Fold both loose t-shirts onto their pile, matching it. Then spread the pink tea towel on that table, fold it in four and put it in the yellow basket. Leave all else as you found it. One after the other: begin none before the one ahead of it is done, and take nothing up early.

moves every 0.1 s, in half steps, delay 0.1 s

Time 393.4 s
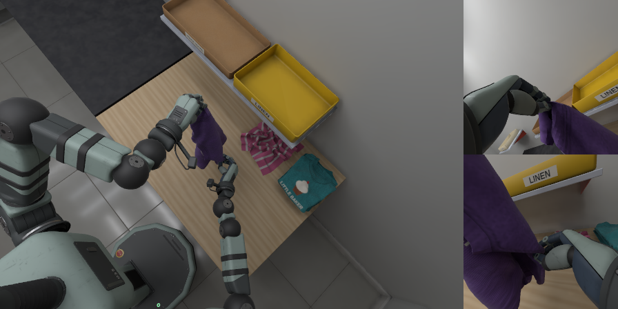C571 R504737319450545574583499556000t516543600i523549606m504547604r490543602e516711199 L488658332536574557467567433000t512468606i518457606m504458606r490461602e405620299

R519484475497498492500 L496502501497506500500e486494501
R524480469497498490500 L496504501497508502500e482498506
R528476465496498485500 L494504502497510502500
R531472462495498484500 L492504503496510501500e477500513
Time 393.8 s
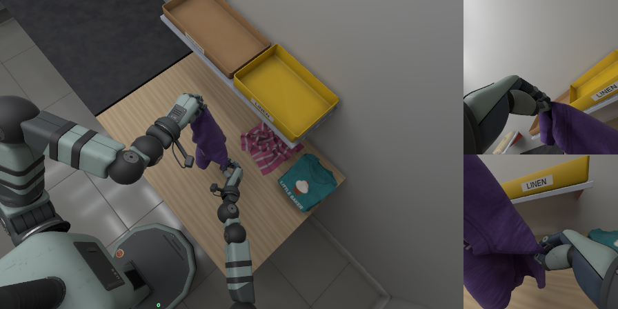C571 R510732312453551572582493557000t516543600i523549606m504547604r490543602e519706194 L487659333538576552462564434000t512468606i518457606m504458606r490461602e401619300

R531472462493498485500 L494504505494510502500e476502514
R530470461494498487500 L495504504494510502500
R530468461496498485500 L494506505494512502500
R530464464495498484500e508476471 L492506503494512502500
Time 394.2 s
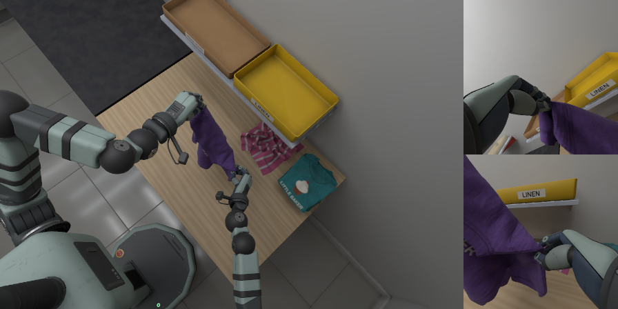C571 R516727305458558570580488559000t516543600i523549606m504547604r490543602e522700186 L487660334541579546456561434000t512468606i518457606m504458606r490461602e395620304

R528464465495496484500 L492506503494510502500
R525462464495496484500 L495504504496510501500
R525460464493498485500 L495504504497512502500
R525458467493498485500 L494506505495512504500
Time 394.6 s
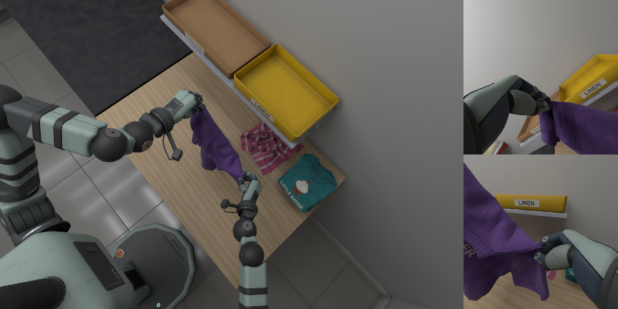C571 R524718296465567566577480561000t516543600i523549606m504547604r490543602e523693179 L486662334543581539449558436000t512468606i518457606m504458606r490461602e390622309

R524456469495498484500 L494506505494512502500
R520454471495498484500 L494506505494512502500
R522452473495498484500 L494506502494512502500
R520450474495498484500 L495506504494510502500
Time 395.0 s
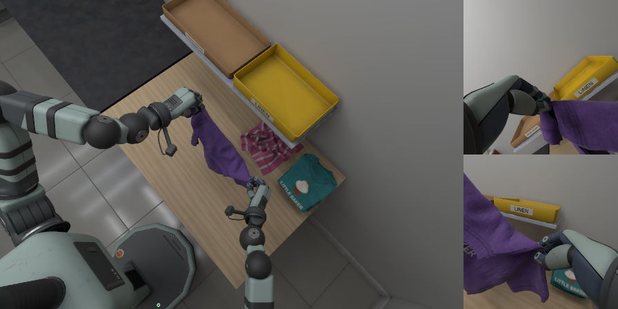C571 R529710291471572563573475563000t516543600i523549606m504547604r490543602e524686175 L486664335544584532443554439000t512468606i518457606m504458606r490461602e384625313

R519448475495498484500 L495506504494510502500
R517448476495496484500e501480492 L494504505494512502500
R514448479495496484500 L494504505496512501500
R512444480493498485500 L494504505496512501500
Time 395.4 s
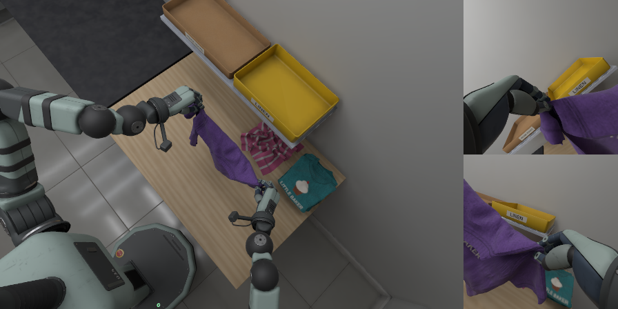C571 R533699285479578559569468566000t516544600i523549606m504547604r490543602e524681172 L485665336546585525437551442000t512468606i518457606m504458606r490461602e380629316

R511442481493498485500 L495506504494512502500
R509444483495498484500 L495506504494512502500
R506444485495498484500 L494506505494510502500
R504442489495498484500 L495504504496510501500
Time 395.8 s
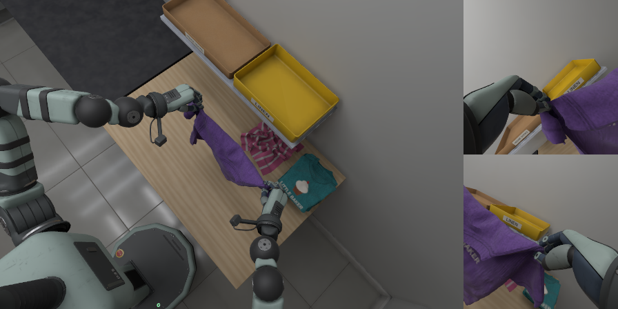C571 R536686281488583555563463568000t516544600i523549606m504547604r490543602e524673172 L485667337546587517431547446000t512468606i518457606m504458606r490461602e377632319

R504440492495498484500 L495504504496512501500
R502442493495498484500 L495506504495512504500
R498446494494498487500 L495506504495510504500
R498450494496498488500e498474517 L494504502496508501500
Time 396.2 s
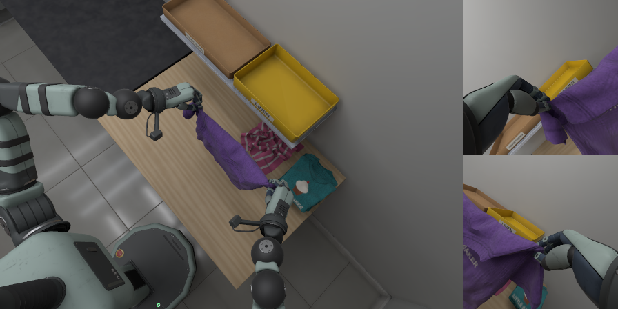C571 R537674280497585552558459571000t516544600i523549606m504547604r490543602e523666174 L484668338545589510425544450000t512468606i518457606m504458606r490461602e375635321

R498460497497498490500e500486516 L496502501496506501500
R498472497497500492500 L497502500498506501500
R498486497
R499494498
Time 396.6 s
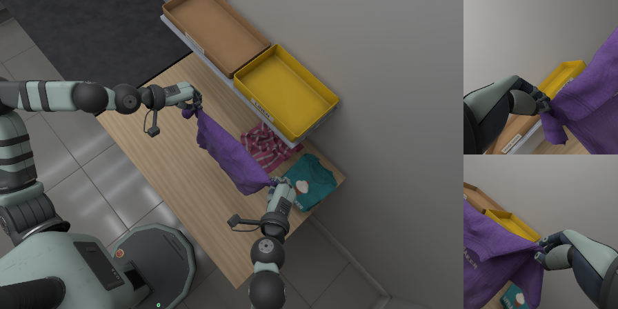C571 R537669280500586550556458572000t516544600i523549606m504547604r490543602e523663176 L484669338545589508424543452000t512468606i518457606m504458606r490461602e374636322

hold
hold
hold
hold
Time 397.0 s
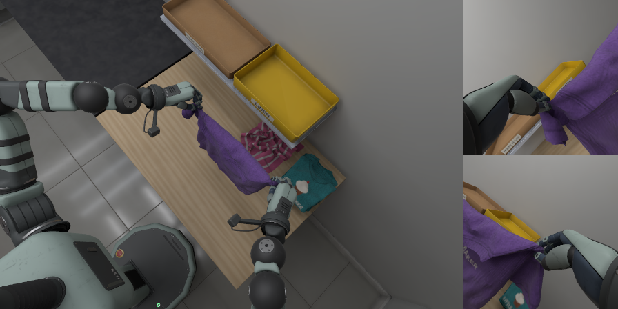C571 R537669280500586550556458572000t516544600i523549606m504547604r490543602e523663176 L484669338545589508424543452000t512468606i518457606m504458606r490461602e374636322

hold
hold
hold
hold
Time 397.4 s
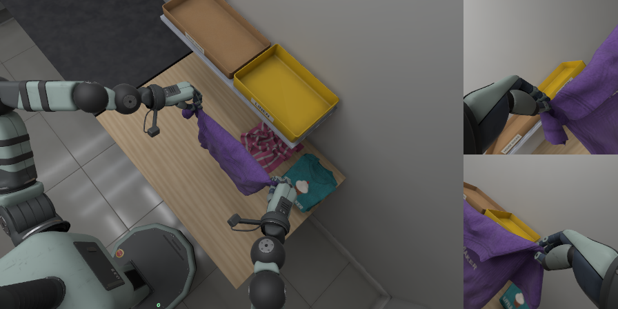C571 R537669280500586550556458572000t516544600i523549606m504547604r490543602e523663176 L484669338545589508424543452000t512468606i518457606m504458606r490461602e374636322

hold
hold
hold
hold
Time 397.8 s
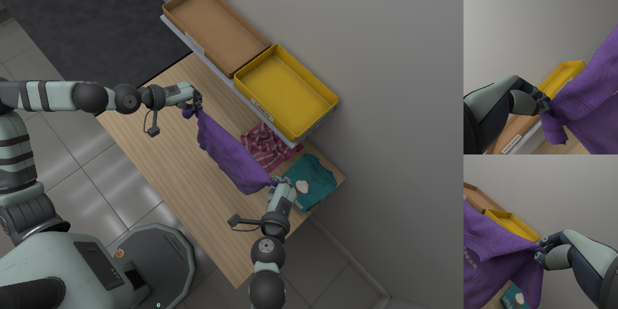C571 R537669280500586550556458572000t516544600i523549606m504547604r490543602e523663176 L484669338545589508424543452000t512468606i518457606m504458606r490461602e374636322

hold
hold
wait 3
B500502500
B501509500
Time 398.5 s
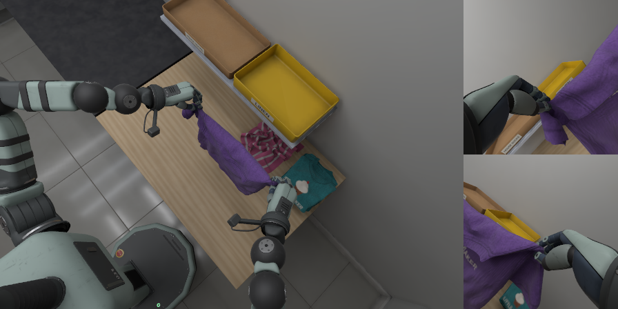C571 R537669280500586550556458572000t516544600i523549606m504547604r490543602e523663176 L484669338545589508424543452000t512468606i518457606m504458606r490461602e374636322

B503519500
B504530500
L489502512 B505539500
L489502512497500500500 B506547500
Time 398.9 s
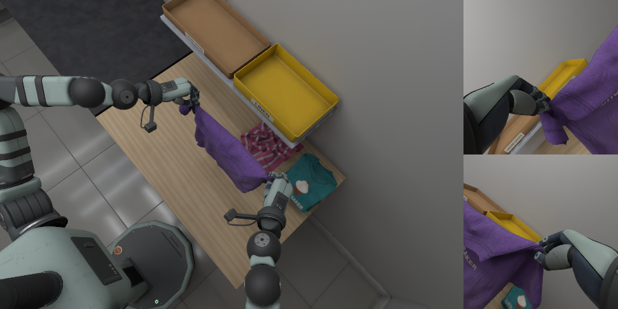C571 R531669289500586551556458572000t516544600i523549606m504547604r490543602e516663187 L478669347545589508423543452000t512468606i518457606m504458606r490461602e366636332

B506552500
B507558500
B508561499
B508562499
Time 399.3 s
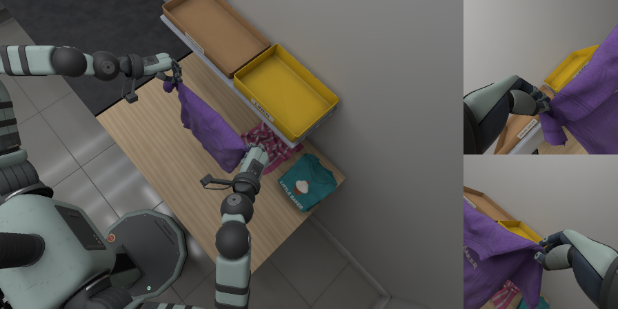C571 R518669307500586550556458572000t516544600i523549606m504547604r490543602e501663206 L465669366545589507423543452000t512468606i518457606m504458606r490461602e353636352

B507562500
B507561500
B508558500
B507552500
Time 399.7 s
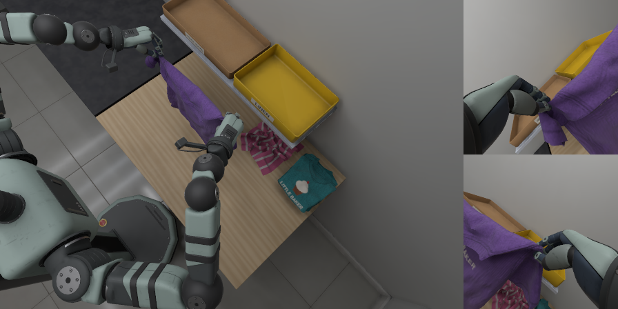C571 R500669332500586550556458572000t516544600i523549606m504547604r490543602e486663228 L447669391545589507423543452000t512468606i518457606m504458606r490461602e337636374

B506546500
B504538500
B504530500
B502519500
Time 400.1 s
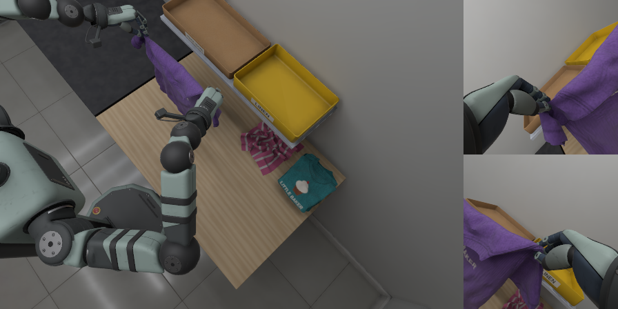C571 R490669347500586550556458572000t516544600i523549606m504547604r490543602e476663242 L437669405545589507423543452000t512468606i518457606m504458606r490461602e327636388

B501509500
hold
hold
hold
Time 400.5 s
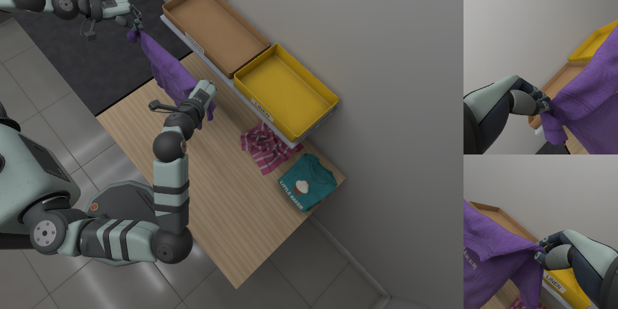C571 R490669347500586551556458572000t516544600i523549606m504547604r490543602e475663244 L437669406545589507423543452000t512468606i518457606m504458606r490461602e326636390

hold
hold
hold
hold
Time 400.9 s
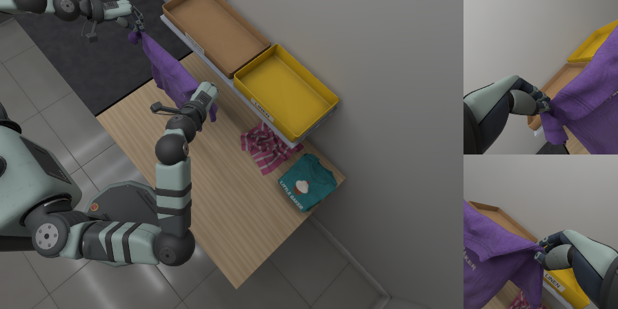C571 R489669348500586550556458572000t516544600i523549606m504547604r490543602e475663244 L437669406545589507423543452000t512468606i518457606m504458606r490461602e326636390

hold
hold
hold
hold
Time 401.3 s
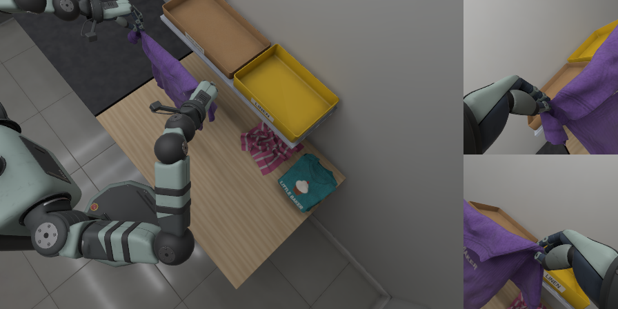C571 R489669348500586550556458572000t516544600i523549606m504547604r490543602e475663244 L437669406545589507423543452000t512468606i518457606m504458606r490461602e326636390

hold
hold
hold
hold
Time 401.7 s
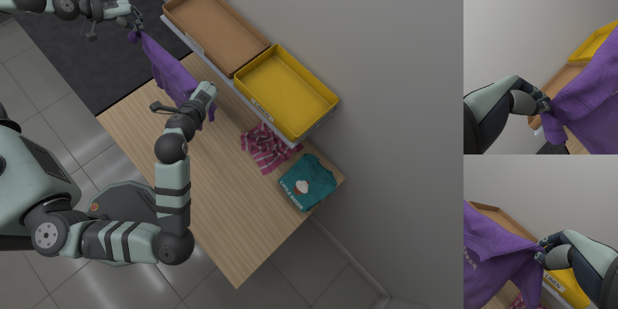C571 R489669348500586550556458572000t516544600i523549606m504547604r490543602e475663244 L437669406545589507423543452000t512468606i518457606m504458606r490461602e326636390

hold
hold
hold
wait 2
R505502506 L505502506
